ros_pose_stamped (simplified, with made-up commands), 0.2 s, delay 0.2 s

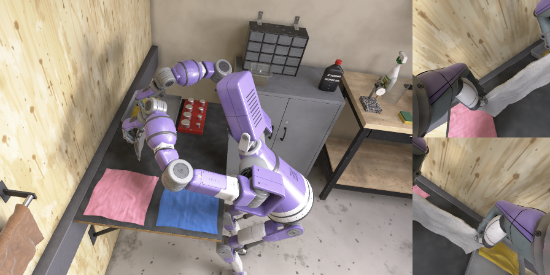R 608 -218 1077, 0 0 -100, 100 -1 0, 0, tips 15 33 123, 20 47 124, 5 49 124, -12 47 121. L 610 -26 1077, 0 0 -100, -100 1 0, 0, tips 15 -32 124, 20 -45 124, 5 -44 124, -12 -47 121. Base. Camera 301 876 1980, -1 -73 -69, -99 -8 9
right_pose: {position: {x: 0.6084, y: -0.2178, z: 1.0771}, orientation: {x: 0.709, y: 0.705, z: 0.000, w: 0.003}}
right_gripper: {position: 0.0001}
right_thumb: {thumb_x: 0.0154, thumb_y: 0.0328, thumb_z: 0.1232}
right_index: {index_x: 0.0200, index_y: 0.0467, index_z: 0.1243}
right_middle: {middle_x: 0.0046, middle_y: 0.0490, middle_z: 0.1244}
right_ring: {ring_x: -0.0124, ring_y: 0.0470, ring_z: 0.1211}
left_pose: {position: {x: 0.6100, y: -0.0255, z: 1.0770}, orientation: {x: -0.703, y: 0.712, z: -0.002, w: 0.001}}
left_gripper: {position: 0.0000}
left_thumb: {thumb_x: 0.0152, thumb_y: -0.0321, thumb_z: 0.1237}
left_index: {index_x: 0.0198, index_y: -0.0452, index_z: 0.1238}
left_middle: {middle_x: 0.0048, middle_y: -0.0441, middle_z: 0.1238}
left_ring: {ring_x: -0.0123, ring_y: -0.0472, ring_z: 0.1213}
base: {forward: 0.0000, left: 0.0000, turn_left: 0.000}

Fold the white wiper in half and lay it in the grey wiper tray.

right_gripper: {position: 0.0000}
right_thumb: {thumb_x: 0.0163, thumb_y: 0.0426, thumb_z: 0.1201}
right_index: {index_x: 0.0196, index_y: 0.0388, index_z: 0.1207}
right_middle: {middle_x: 0.0047, middle_y: 0.0466, middle_z: 0.1232}
right_ring: {ring_x: -0.0124, ring_y: 0.0474, ring_z: 0.1216}
left_pose: {position: {x: 0.6100, y: -0.0256, z: 1.0766}, orientation: {x: -0.702, y: 0.712, z: -0.001, w: 0.001}}
left_thumb: {thumb_x: 0.0165, thumb_y: -0.0440, thumb_z: 0.1204}
left_index: {index_x: 0.0195, index_y: -0.0382, index_z: 0.1209}
left_middle: {middle_x: 0.0048, middle_y: -0.0435, middle_z: 0.1229}
base: {forward: 0.0000, left: -0.0001, turn_left: 0.000}
